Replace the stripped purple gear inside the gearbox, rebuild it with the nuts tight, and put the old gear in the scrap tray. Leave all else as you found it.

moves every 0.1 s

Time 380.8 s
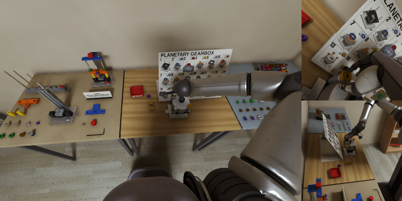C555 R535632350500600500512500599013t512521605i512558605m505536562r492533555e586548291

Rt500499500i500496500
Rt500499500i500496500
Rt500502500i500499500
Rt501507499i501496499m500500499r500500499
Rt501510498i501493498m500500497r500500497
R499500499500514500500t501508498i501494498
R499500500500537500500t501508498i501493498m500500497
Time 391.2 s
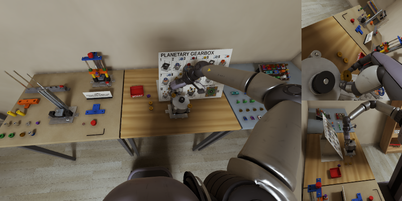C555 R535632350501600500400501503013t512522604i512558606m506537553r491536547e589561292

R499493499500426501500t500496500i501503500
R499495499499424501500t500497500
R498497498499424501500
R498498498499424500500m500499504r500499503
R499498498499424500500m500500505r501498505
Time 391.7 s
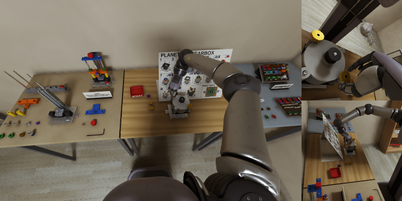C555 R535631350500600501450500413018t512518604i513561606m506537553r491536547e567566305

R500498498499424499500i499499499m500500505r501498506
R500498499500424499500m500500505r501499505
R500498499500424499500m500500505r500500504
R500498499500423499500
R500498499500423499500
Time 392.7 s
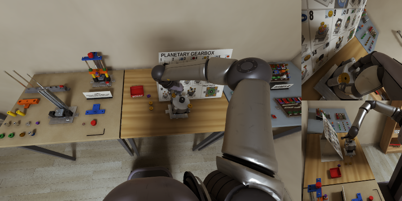C555 R535631350500600500598500521018t512518604i512560605m506537562r492534555e563552305

R498500498500424499500e541486478
R498503498500424499500
R497505498500424500500
R498505498500428500500
R498503498501448500500
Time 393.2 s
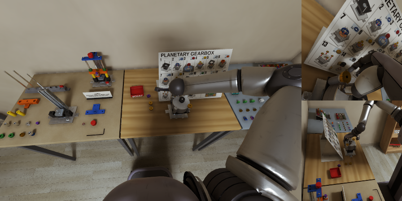C555 R535633350500600499528501596018t512518604i512560605m506537562r492534555e581548295

hold
hold
R498500500500497500500
hold
hold
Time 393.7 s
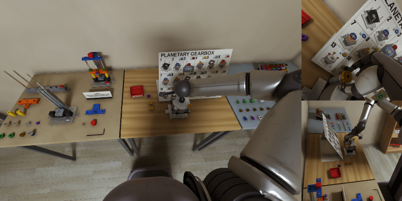C555 R535633350500600500512500599018t512518604i512560605m506537562r492534555e585548291

hold
Rt500505500i500496500
hold
Ri500496500
Rt501500500i500496500
Rt500501500i500499500
Rt501505499i501496499r500500499
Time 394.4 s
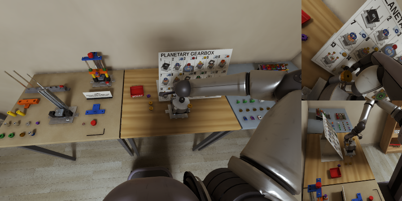C555 R535633350500600500513500599013t512521605i512556605m506537562r492534555e585548291

Rt501510498i502492498m500500497r500500497
R499499499t501511497i502491497
R499499499500513500500i501491498
R499499500500537500500m500500497r500500498e478502518
R499499500500559500500r500500498
R499499500500572499500t501510498m500500497r500500498
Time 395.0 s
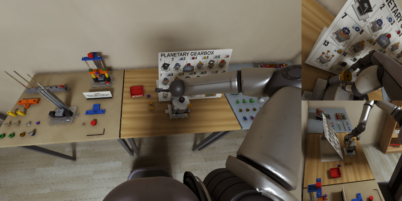C555 R535633350499600500535501594011t512522604i513555605m506537558r492534552e579548296

R499499499500576499500r500500498
R499499499500577499500m500500498r500500498
R499499499500578499500
R499499499500578499500t504512497m500500498r500501498e466526517
R499499499500578500500
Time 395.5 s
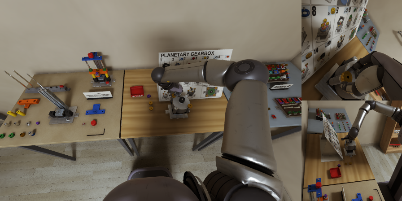C555 R535633350500600500600500500011t510522604i513554605m506537555r492534549e562555306

R499500498500578500500
R499500499500578500500m500501498r500501499
R499499499500578500500
R500499499500578500500
R500499499500578500500
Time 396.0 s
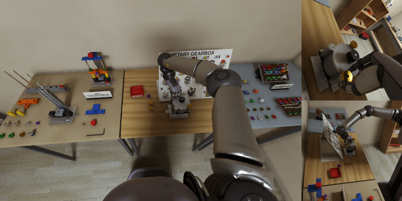C555 R535633349500600500544500410011t512523604i513555605m506538552r492536547e556565309

R500499499500578500500
R500499499500578500500
R500499499500578500500
R500499500500578500500
R500499500500578500500
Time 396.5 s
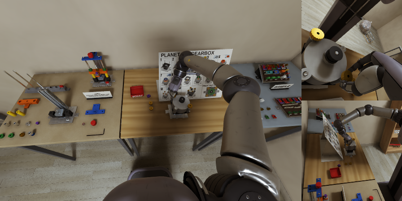C555 R535633350501600501438501422011t512523604i513556605m506538552r492536547e571567304

R500499499500578501500
R500499499501578501500
R500499499501578501500t503509498
R499499499501565502500
R498499498501541503500
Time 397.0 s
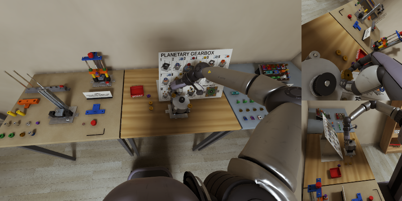C555 R535633350502600499401502510011t513524604i513557605m506538552r492536547e591561289

hold
hold
R498499499
hold
R499499499500499499500t501507498i501492498
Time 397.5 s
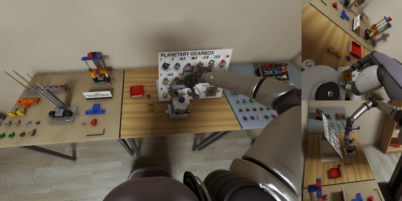C555 R534633350499600500406500535011t513523604i513556605m506538552r492536547e593559287

R499499499500494499500t500502500i500497500
R499499499500485499500t500499500i500501500
R499497499500466499500t500498500i500502500
R499495499500446499500t500497500i500503500
R499493499500432500500
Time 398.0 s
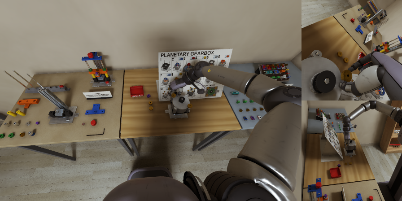C555 R535633350502600500400502503015t513521604i512559606m506538552r492536547e589562291

R498493499500426501500i500501500
R498495499499424501500
R498496498499424501500m500500501r500500501
R499497498499424500500t500499500m500499505r500499504
R499498498499424500500m500499507r500498505
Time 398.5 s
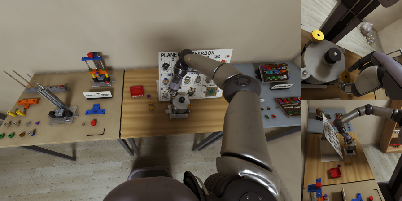C555 R535631350500600501450501413017t513520605i512560606m506538553r492535548e568567305

R499498499499424499500m500499507r500498506
R500498499500423499500m499500505
R500498500500423499500m499499503r500500503e479482504
R500498499500423499500m500500502
R500499499500424499500
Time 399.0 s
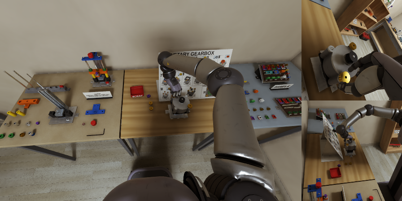C555 R535631350500600501564501423017t513519605i512561606m505536561r492534555e556563309

R500499499499424499500
R499499499499424499500m500500501
R499499499499424500500
R499499499500424500500
R499499498500424500500
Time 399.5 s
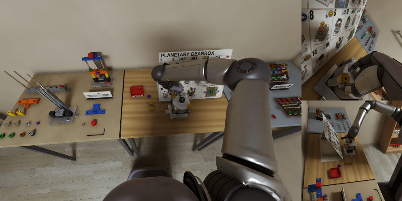C555 R535631350500600500598500521017t513519605i512561606m506536562r492534555e563552305

R498500498500424500500
R498502498500424500500
R497504498500424500500
R498505498500428499500
R498504498501448499500
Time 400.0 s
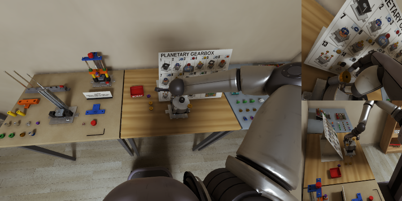C555 R535633350500600499528500596017t513519605i512561606m506536562r492534555e580547295

hold
hold
R498500500500497500500
R499500499
hold
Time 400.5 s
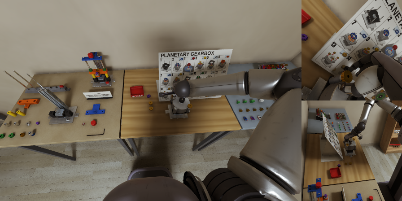C555 R535633350500600500512500599017t513519605i512561606m506536562r492534555e584547292

R500499499
Rt499505500i500493500
hold
Rt500505500
Rt501506499i501493498
Rt502516495i503482494m500500498r500500498
Rt502523491i504476490m500500497
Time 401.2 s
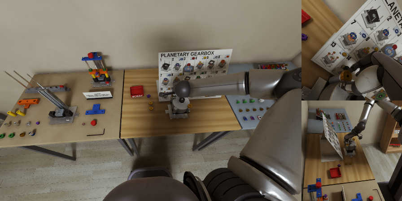C555 R535633350500600500513500599011t513523605i512555606m506536562r492534555e584547292

R499499499500513500500t502520493i504479492r500500497
R499499500500534500500t502520493m500500497
R499499500500554500500t502520493i504479492m500500497r500500498
R499499500500565500500r500500498
R499499499500570500500e457511527
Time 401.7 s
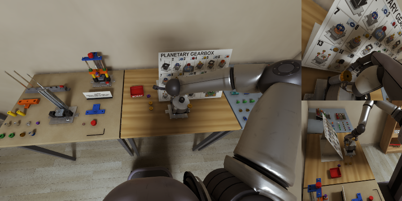C555 R535633350500600500558501581009t509523604i517554605m506536557r492534551e575547298

R499499499500571499500t507522493m500500497r500500498
R499499499500571499500
R498499499500571499500t510522493r500500498
R498499499500571500500i499482493m500501498r500501498
R499499500500572500500t511521493
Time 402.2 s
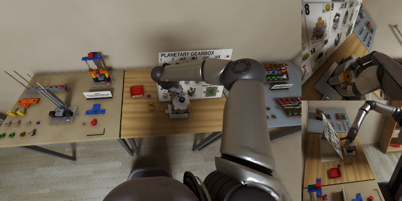C555 R535633350500600500600500493010t509523604i517553605m506537554r492534549e560554307

R499499500500572500500t510520493i499483493
R499499500500572500500t509519494i500484494m500501499r500501499
R500499500500571500500t506517495i500486495
R501499501500571500500t504515496i501487496
R501499501500571500500t503514496i502488496
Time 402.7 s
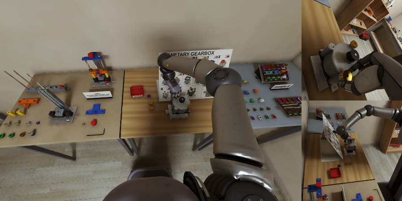C555 R535633349500600500546500411011t515523604i513555605m506538553r492536547e555564309

R501499500500572500500t502514496r500501500
R501499500500572500500
R502499500500572500500t502517495i502484495
R502499500500572500500t503520494i503481494
R501498499500572500500t504521493i503480493
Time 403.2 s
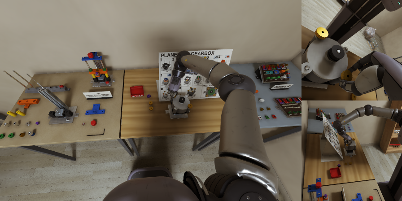C555 R534633349501600500448501414011t513523604i512555605m506538553r492537547e567567305

R501498499500568501500
R501499499500559501500t505519494i503481494
R500499499500551501500t506518494i503482494
R500498499500546501500t507516495i502484495
R500499499501544501500t508515496i502486496
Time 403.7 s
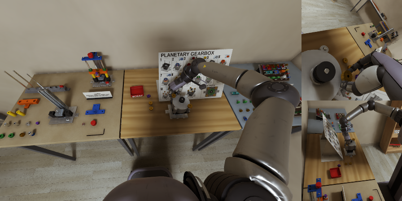C555 R534633350501600499402501480011t511523604i512555606m506538553r492537547e585563295

R500499499501543500500t508513496i502487496
R500499499501543500500t508512497i501488497
R500498499501543500500i501489497
R500499499501536501500
R500498499501523501500t507511497e506490491
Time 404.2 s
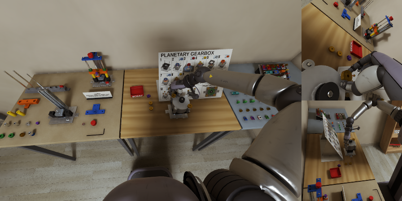C555 R535633350501600500408501539011t512523604i512556606m506538553r492537547e592556287

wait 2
Rt504512497i502487496
hold
Rt503509498i501490498
Rt501503499i500497499
Rt500499500i500501500
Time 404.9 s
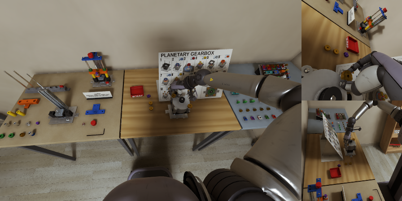C555 R535633350500600500412500547012t514523604i512556606m506538553r492537547e593555286

Rt500498500i500502500
Rt501497500i500503500
Rt501496500i500504500
Rt500495500i500506499m500499504r500498504
Rt499496500i500504499m500498506r500499504
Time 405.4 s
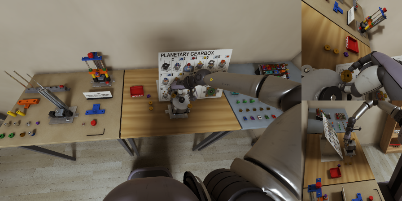C555 R535633350500600500412500547019t514518604i512562605m506537554r492535549e593555286

Ri500502500m500499507r500499504
Rt499499500m500500506r500499505
hold
Ri500499500
R499497499500499500500m500500501r500500502
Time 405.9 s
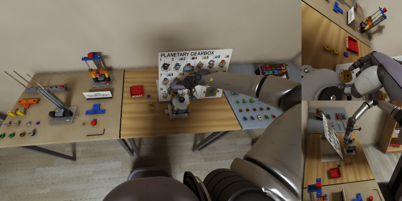C555 R535633350500600500412500547021t513516604i512563606m506537561r492534555e593555286

R497487499500495500500
R494478499500487500500
R487478498500468499500
R478485496500450499500
R471494495500436500500
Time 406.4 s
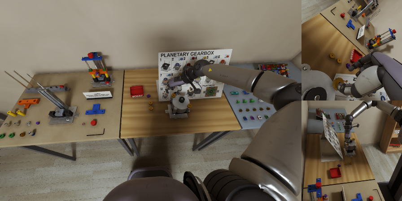C555 R530627349502600500401502510021t513516604i512563606m506537562r492534556e590557289

R467500495499430501500
R466504495499428501500
R466506494499427501500
R466508494499427501500
R467509494499428501500
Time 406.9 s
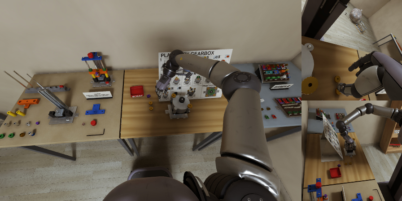C555 R518629347501600500433501426021t513516604i512563606m506537562r492534556e566564306

R468510494500428500500
R470512494500428500500
R473516494500428500500
R477521495499428500500
R482525496500428499500
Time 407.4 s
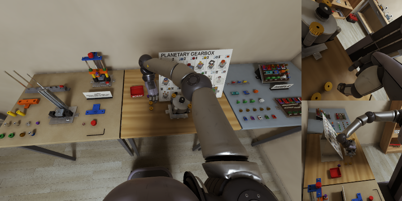C555 R507635346500600500530500405021t513516604i512563606m506537562r492534556e538570310

R487528497500428499500
R492530498500427500500
R496530499500429500500
R498527499500436500500
R499523498500446500500
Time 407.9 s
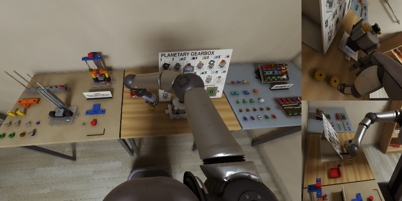C555 R503649345500600500599500483021t513516604i512563606m506537562r492534556e531569310

R499515498499465500500
R500507498499482500500
hold
hold
hold
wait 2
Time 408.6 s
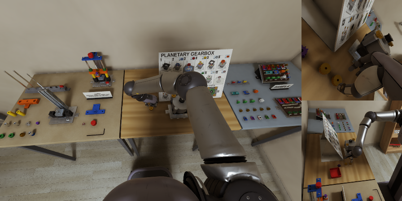C555 R503651345500600499600500507021t513516604i512563606m506537562r492534556e533567310

R499511499501500500500
R499521498
R499526498
R500522499
R500514499
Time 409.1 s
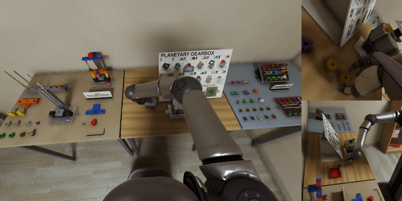C555 R503659345500600500600500506021t513516604i512563606m506537562r492534556e531572310

hold
R499502499
hold
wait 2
Rt499505500i500494500
hold
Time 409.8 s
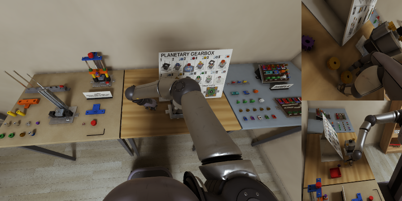C555 R503661345500600500600500507020t513517604i512562606m506537562r492534556e530574309

Rt500505500i500494500
Rt500504500i500494500
Rt500504500i500494500
Rt501500500i500497499
Rt501505499i501494498r500500499
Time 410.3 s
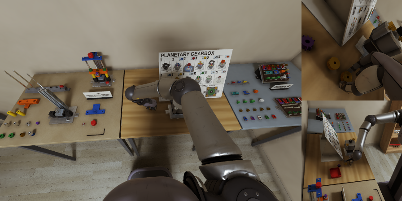C555 R503660345500600500600500507013t512521605i512555606m506537562r492534556e531574309

Rt501507498i501493498m500500497r500500497
R500492499500499500500t500509498
R500478499500497500500t500508498
R500460499500489500500i501493498m500500497r500500498
R499443499500477500500r500500498
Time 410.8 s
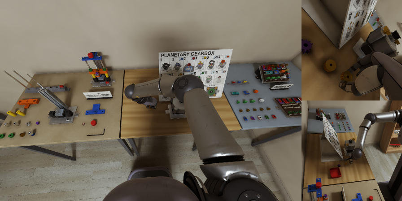C555 R503655345500600500599500511011t513522604i512555606m506537559r492534553e533569310

R506432500500467500500
R518429501500461500500t500506499m500500498r500500498
R536439503500458500500
R555457505500457499500
R568474506500457499500t501507499m500500499r500501499
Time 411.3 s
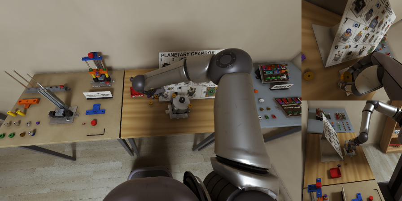C555 R511631346500600500583500555012t512521604i513554605m506537556r492534550e553545306

R574485506500458499500
R573490506500460500500
R567493505500463500500
R558496504500467500500
R549499504500472499500
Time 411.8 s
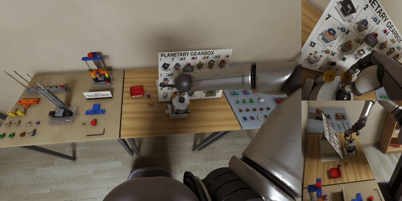C555 R542625350499600500535500594012t513521605i513554605m506537555r492535549e585541288

R537504503500478499500
R524510502500484499500
R512512501500490499500
hold
hold
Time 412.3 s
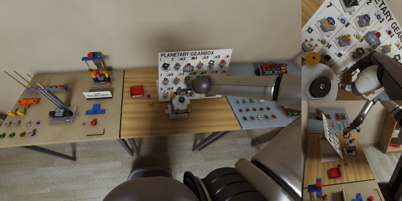C555 R553628351500600500513500599012t513521605i513554605m506537555r492535549e594545280

hold
hold
R499503500
R499507501
R499509501
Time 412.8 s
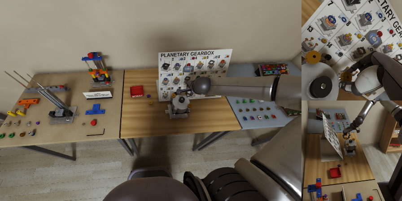C555 R553630351500600500513500599012t513521605i513554605m506537555r492535549e594545281

R499509501
R499506500
hold
hold
hold
R500499499500509500500
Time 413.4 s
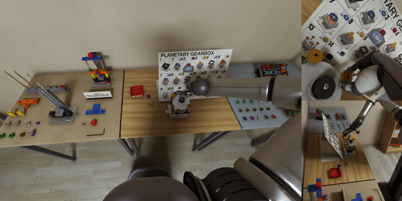C555 R553632351500600500513500599012t513522605i513555605m506537555r492535549e593546282

R500499499500521501500e494502508
R500499499500541501500
R500499499500558500500
R499499499500568500500t499507498
R499499499500573499500
